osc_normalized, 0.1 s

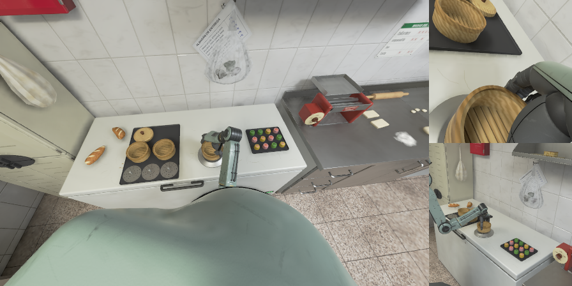R 513 256 85, 0 0 -100, 29 96 0, 115, tips 19 -20 143, 28 131 146, 5 130 147, -16 125 146. Base. Head 26 56. Camera 94 32 847, 50 25 -83, 44 -90 0

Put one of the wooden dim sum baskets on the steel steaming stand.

[0.001, 0.001, -0.028, 0.000, 0.000, 0.000, -1.00, 0.000, 0.000, 0.000, 0.000, 0.000, 0.000, 0.000, 0.000, 0.000, 0.000, 0.000, 0.000, 0.000, 0.000, 0.000, 0.000, 0.000]
